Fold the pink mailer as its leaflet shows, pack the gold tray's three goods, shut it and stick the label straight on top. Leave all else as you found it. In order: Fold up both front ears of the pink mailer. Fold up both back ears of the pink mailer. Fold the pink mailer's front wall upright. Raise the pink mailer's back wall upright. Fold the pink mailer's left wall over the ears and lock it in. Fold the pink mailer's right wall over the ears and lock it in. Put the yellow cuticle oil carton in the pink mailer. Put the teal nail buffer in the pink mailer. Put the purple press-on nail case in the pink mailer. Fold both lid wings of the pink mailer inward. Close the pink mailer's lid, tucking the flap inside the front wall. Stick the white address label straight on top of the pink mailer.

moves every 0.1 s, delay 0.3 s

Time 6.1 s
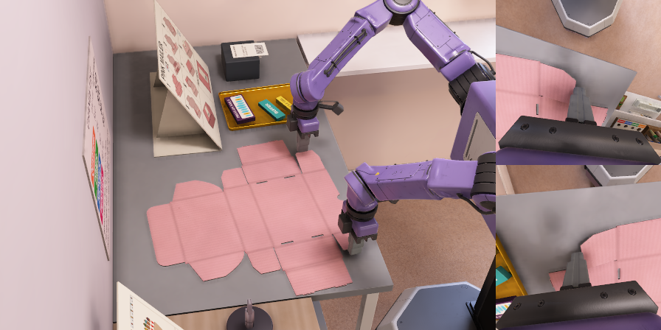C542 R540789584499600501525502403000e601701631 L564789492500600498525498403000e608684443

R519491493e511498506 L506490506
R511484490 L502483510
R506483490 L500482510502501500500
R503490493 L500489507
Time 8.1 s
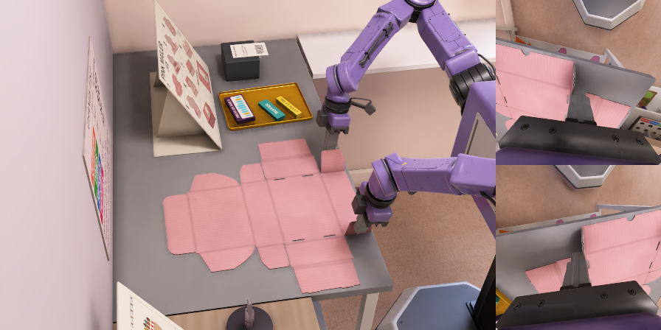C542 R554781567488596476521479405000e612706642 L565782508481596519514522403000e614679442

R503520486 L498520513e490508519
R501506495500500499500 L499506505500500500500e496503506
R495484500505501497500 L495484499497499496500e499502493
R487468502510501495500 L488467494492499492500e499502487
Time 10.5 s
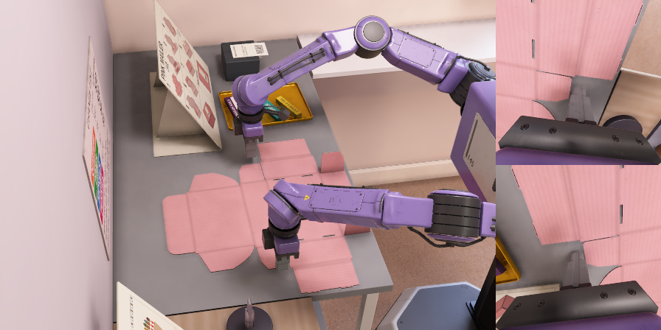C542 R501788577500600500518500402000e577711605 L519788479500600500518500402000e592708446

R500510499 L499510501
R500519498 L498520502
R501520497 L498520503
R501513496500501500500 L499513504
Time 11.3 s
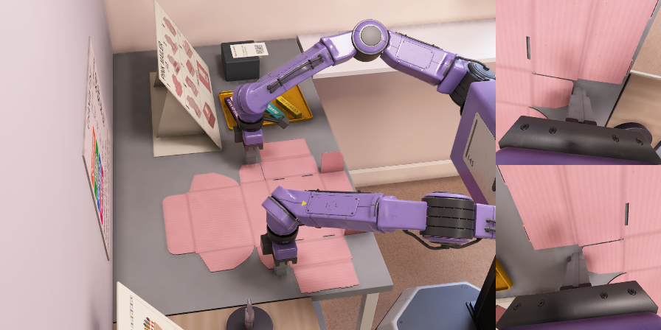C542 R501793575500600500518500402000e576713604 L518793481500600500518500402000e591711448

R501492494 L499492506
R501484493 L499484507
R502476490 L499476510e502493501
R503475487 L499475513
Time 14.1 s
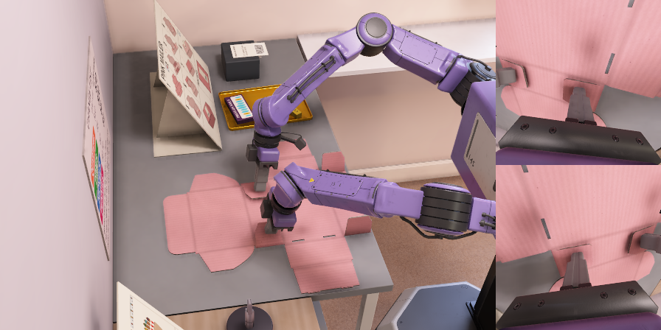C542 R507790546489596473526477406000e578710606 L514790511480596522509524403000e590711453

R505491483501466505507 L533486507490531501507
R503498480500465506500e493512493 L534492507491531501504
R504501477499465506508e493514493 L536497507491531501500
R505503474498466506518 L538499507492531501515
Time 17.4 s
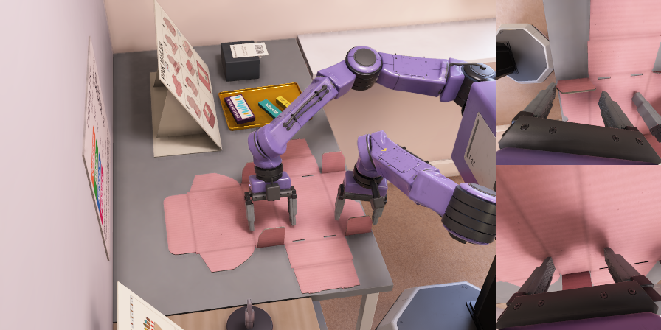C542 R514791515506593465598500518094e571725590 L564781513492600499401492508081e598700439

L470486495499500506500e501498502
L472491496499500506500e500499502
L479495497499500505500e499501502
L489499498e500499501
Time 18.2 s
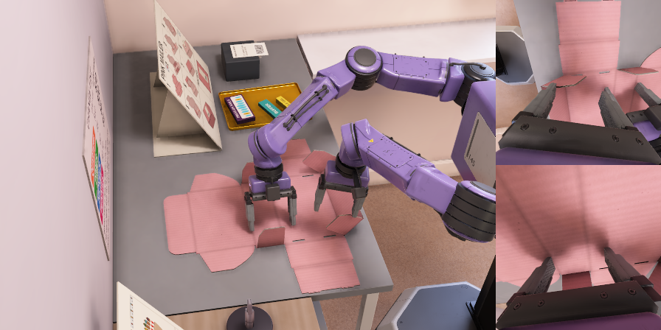C542 R514791515506593465598500518094e571725590 L552773510485599497401485508081e598698440

L524538520501489507500e496497527
L511542523502488509500e492503536
L497532524502487510500e492504538
L487515524503488509500e496501534
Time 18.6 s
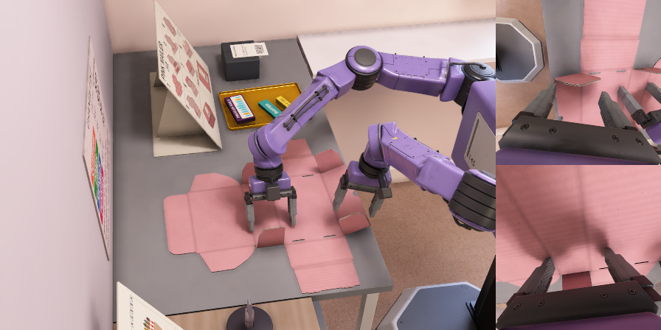C542 R514791515506593465598500518094e571725590 L565781516476597496403476499080e600694445

L482496519502492507500
L482484513501497505500
L482480506501499498500
L479482502502500491500
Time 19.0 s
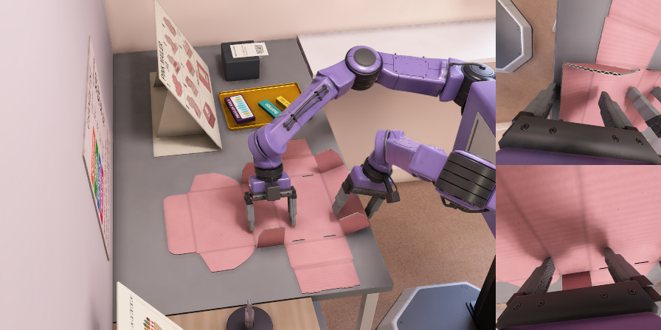C542 R514791515506593465598500518094e571725590 L562788525466594493407466484080e597694458

L475489499503500484500
L476494497504500481500
L487499498504500479500e486526492
L500502500504500480489
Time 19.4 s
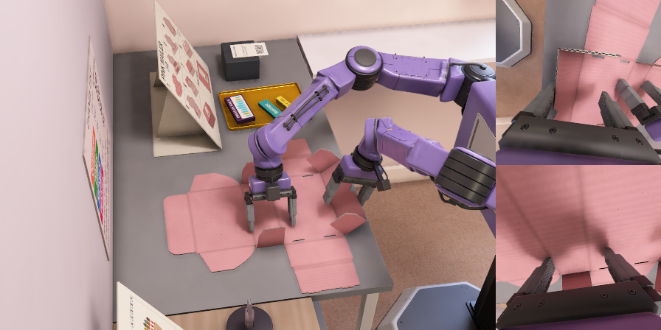C542 R514791515506593465598500518094e571725590 L556781526475597495405474483081e596696456

L505503501503500486500
L503503500501500494460
L499503499500500498460
L497504498500500500460
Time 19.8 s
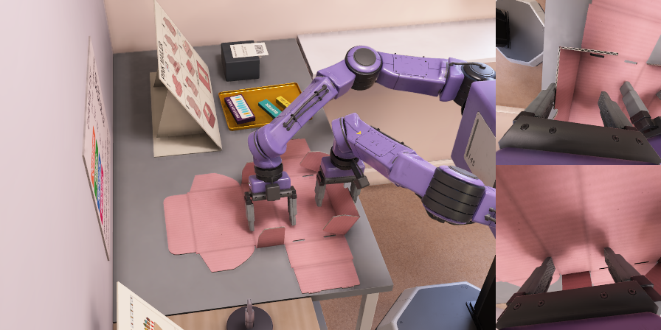C542 R514791515506593465598500518094e571725590 L555781526499600500402499482070e592704455

hold
hold
hold
hold
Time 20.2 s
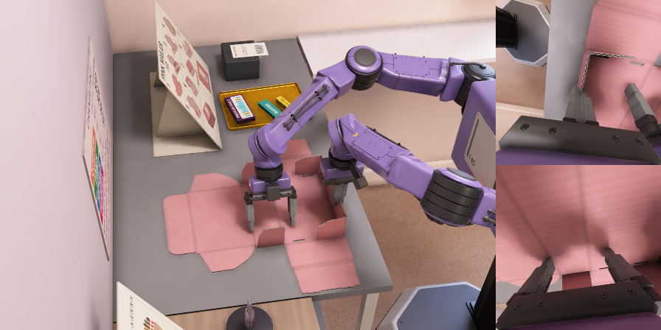C542 R514791515506593465598500518094e571725590 L555781526500600500402500482002e592704455

hold
R497498514502500500500e502498509
R493488530505500500500e504495516
R487485549508501501500e506489521
R486487556509500502500e506489521
R485493561511500502500e506490519
R486496562512500502500e506493519
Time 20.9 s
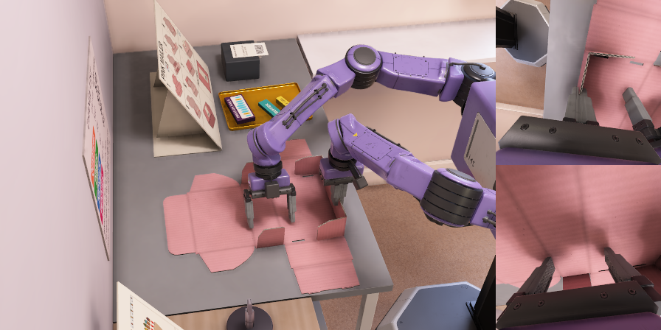C542 R512789522506595468598500518094e572724594 L555781526500600500402500482002e592704455

R486497562512501502500
R490499559511500501500
R497501541507500501500
R506501520
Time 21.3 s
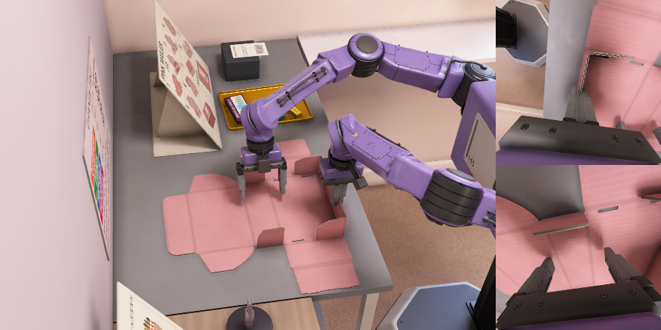C542 R507786544503598481598500518094e574721602 L555781526500600500402500482002e592704455

R513493505
R516482502501500500500
R520477502 L499503499500498500500
R524477503e512488518
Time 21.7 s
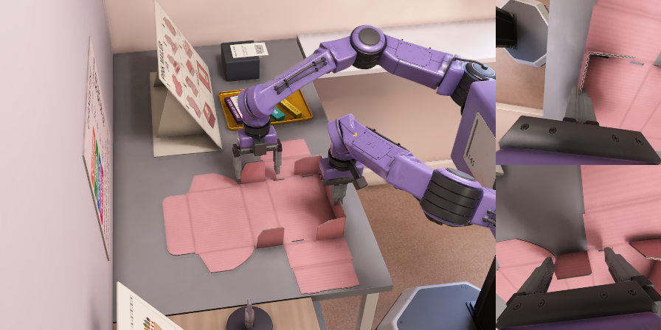C542 R506786557501599489598501518094e576718608 L555781526500600500402500482002e592704455

R528482504
R532489505 L498503499500496500500
R533495505
R532501505500500497488 L498503500500495500500
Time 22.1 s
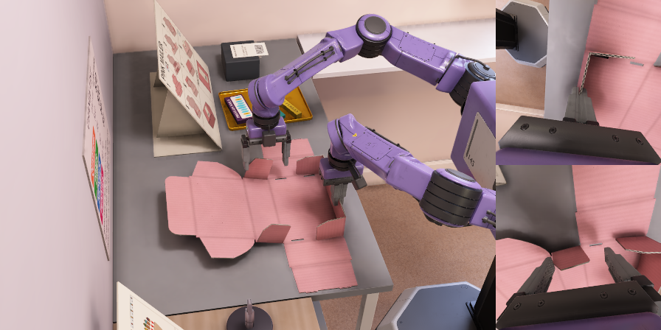C542 R513777558500599489598502518094e581713615 L555781526500600500401500484002e592704455

R525506504
R518509503
R510509502 L498503500500495500500
hold
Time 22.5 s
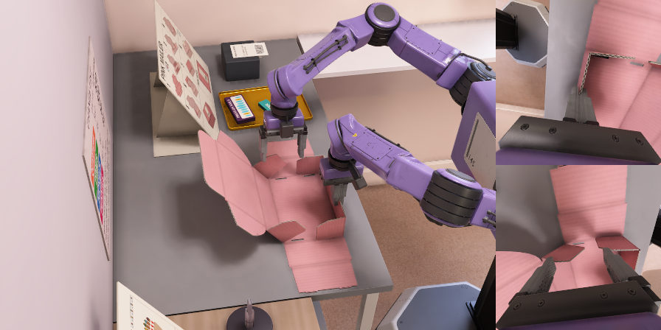C542 R524774560499599489598503518083e587711623 L555781526500600500401500483003e592705455

hold
hold
hold
hold
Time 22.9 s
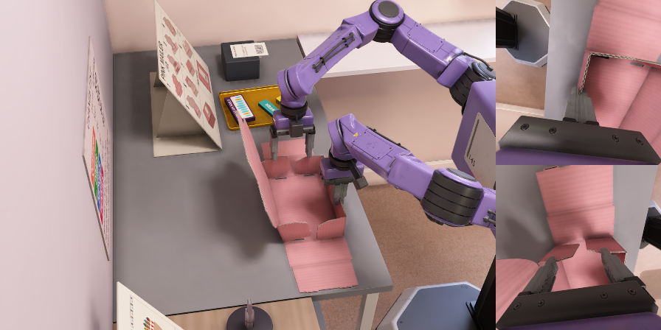C542 R528774561499599489598502518082e588711624 L555781526500600500402500483003e592704455

hold
R509510500501501498500
R516513501501503498500e505505508
R514515501
R505514500500501497496
hold
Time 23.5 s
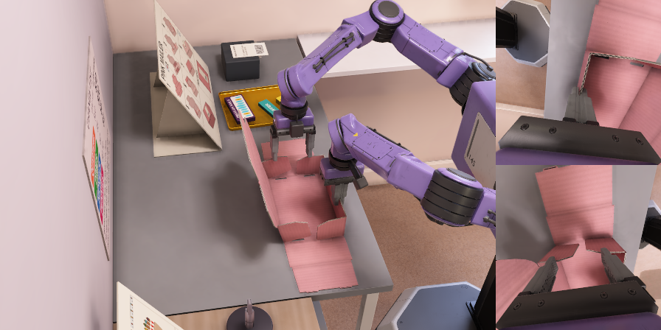C542 R529775561499599489598503517082e589711626 L555781526500600500402500482003e592704455

R501512499500500497489 L497503499500496500523
hold
hold
hold
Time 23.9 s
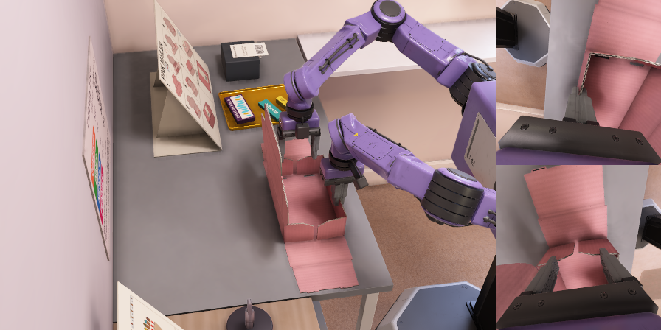C542 R532776561501599489599501516071e589712626 L555781526500600500402500482003e592705455

L499497500500498500500
L501481499500495500500
L504465496500490500500
L507466483500482499500
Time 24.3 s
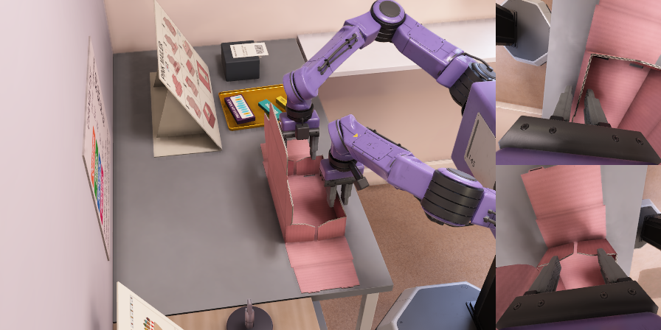C542 R532776561501599489599501516070e589712626 L555782526500600500402500479026e592704455

L508479469500475499497e516478472
L507493457500470499500
L506500452500468499492
L503505451500467499500
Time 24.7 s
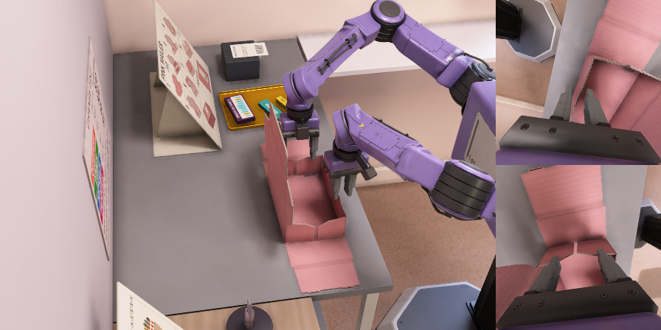C542 R532776561501599489599501516070e589712626 L557771522499600500407499464026e598695450

L499507451500467499495e519490468
L495510451500467499500e517494471
L491512451500467499500e515497474
L487515452499467499500e511500479
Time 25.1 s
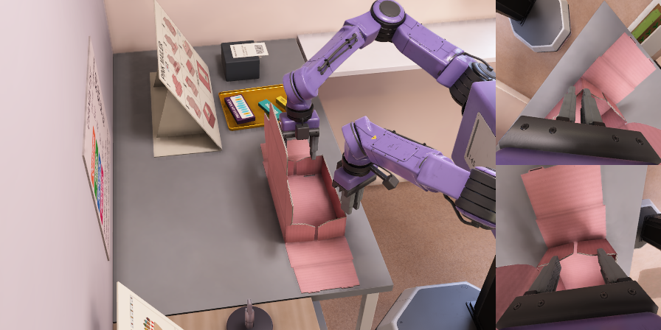C542 R532776561501599489599501516070e589712626 L560771505499600500429500430009e605690437

L482518453499468500491
L478522454499469500500
L475524454500470500500
L473526454500470500500
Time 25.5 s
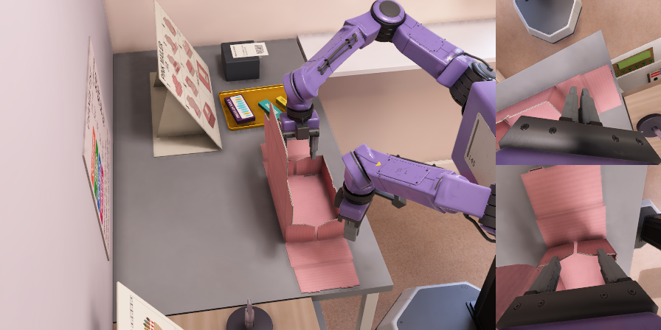C542 R532776561501599490599501516070e589712626 L557775487500600500465500407000e610690429

L473525457500472500500e495512492
L481517471499481500500e496510494
L491508486499491500500e498505497
hold
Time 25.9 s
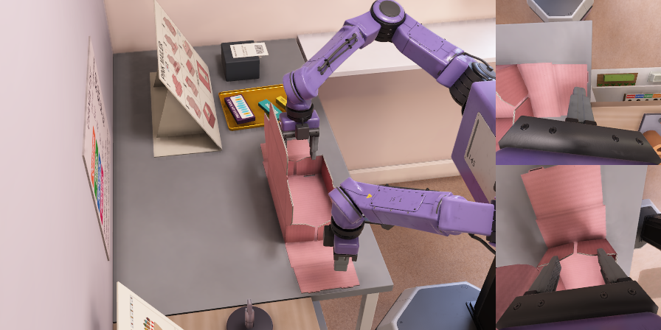C542 R532776561501599490599501516070e589711626 L549784470500600501503501400000e609693425

L498500501500500500500
hold
L498501501
hold
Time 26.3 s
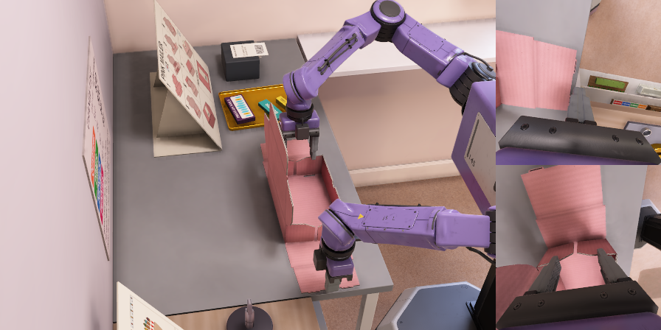C542 R532776561501599490599501516070e589711626 L546787464500600500516500401000e609694424

hold
hold
hold
L498501501
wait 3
L500513501
L502523501500499500500
L501524502
L499514503
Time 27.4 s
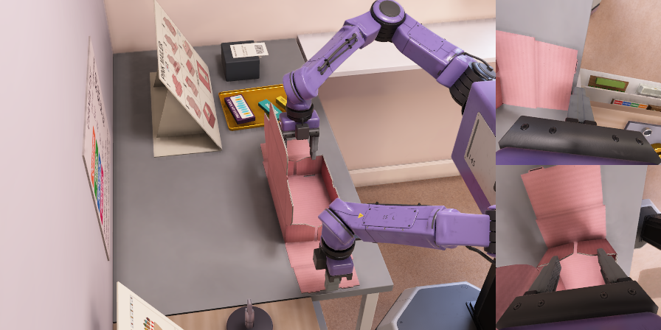C542 R532776561501599490599501516070e589711626 L546787465500600500515500401000e609694424

L498506505
L498502506
L498500507
L498497505
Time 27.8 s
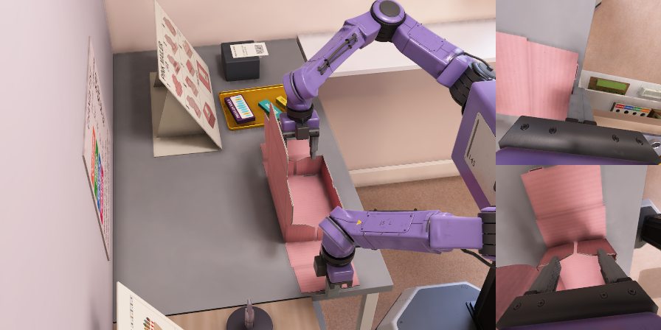C542 R532776561501599490599501516070e589711626 L547793465500600500516500401000e607696426

L498491505
L498485506
L497480509e505494500
L497477512e504494502
